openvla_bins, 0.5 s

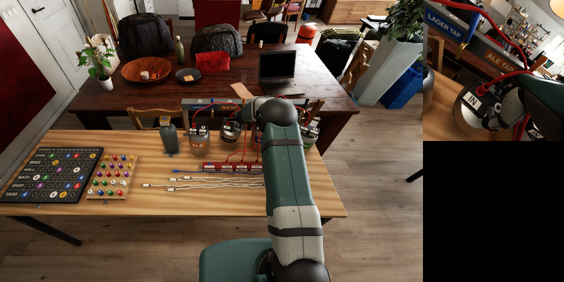R 128 -85 1059, -14 58 80, 15 -79 60, 16, tips 16 27 108, 17 72 106, 7 45 62. Base. Camera 949, 0 -65 -76

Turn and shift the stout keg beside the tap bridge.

128 128 127 117 128 128 83 127 111 130 124 150 134 128 127 135 128 128 128
